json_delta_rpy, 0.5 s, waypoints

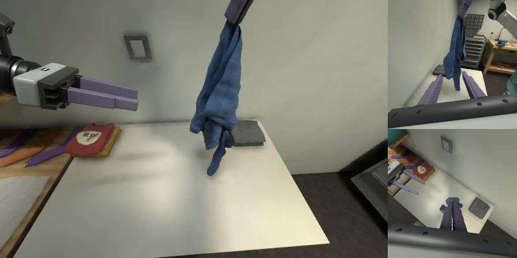R 475 -53 531, 32 31 -89, 58 -81 -8, 4. L 432 165 374, 27 -88 -39, -91 -36 19, 60. Base. Head 3 46. Camera 151 4 567, 70 4 -72, 5 -100 0

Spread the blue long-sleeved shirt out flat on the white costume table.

{"right": {"position": {"x": 6.5, "y": -6.2, "z": 0.2}, "rotation": {"roll": 1.5, "pitch": 0.7, "yaw": -3.1}, "grip": 0.05}, "left": {"position": {"x": -7.5, "y": -37.4, "z": 0.3}, "rotation": {"roll": -2.1, "pitch": -11.3, "yaw": -7.5}}, "base": {"forward": -0.3, "left": 0.0, "turn_left": 0.0}, "head": {"pan": -0.7, "tilt": -0.2}}
